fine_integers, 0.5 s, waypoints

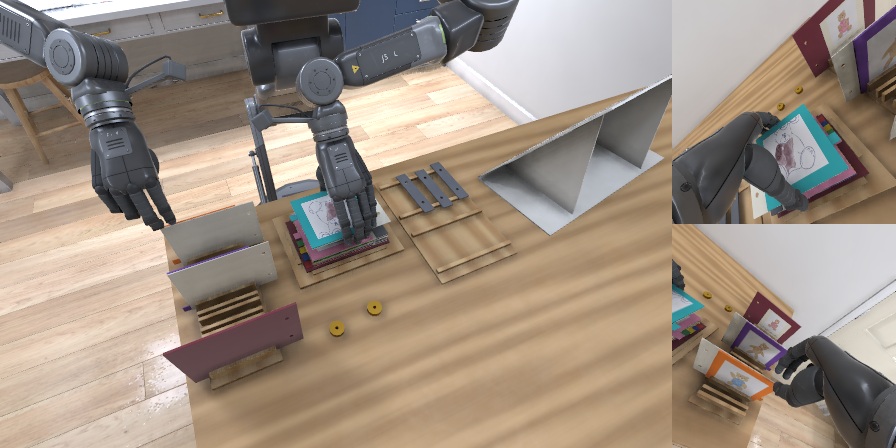R 462 -316 142, 14 1 -99, 98 10 14, 10, tips 15 34 124, 24 60 125, 6 59 125, -10 40 66, -21 39 60. L 476 -42 61, -1 1 -100, -100 -10 1, 96, tips 15 16 121, 21 -113 120, 4 -114 123, -13 -111 120, -28 -106 101. Base. Camera 870 -165 556, -59 18 -79, 30 96 0
46210,-31573,14174,20333,22609,1574,993,1492,3439,12443,2373,5966,12516,591,5899,12494,-989,4035,6615,-2108,3875,5959,47562,-4220,6099,-23248,21092,186,9600,1473,1597,12107,2085,-11262,12016,427,-11414,12272,-1265,-11052,11963,-2797,-10555,10130,0,0,0

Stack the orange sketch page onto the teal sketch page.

46240,-31657,11453,20341,22606,1594,1037,1477,3443,12445,2381,6123,12624,588,5895,12492,-995,4053,6622,-2067,3874,5974,47343,-4269,4757,-23259,21094,165,9600,1447,515,12417,2087,-10730,12223,428,-11420,12273,-1252,-10651,12084,-2803,-10539,10100,18,10,6
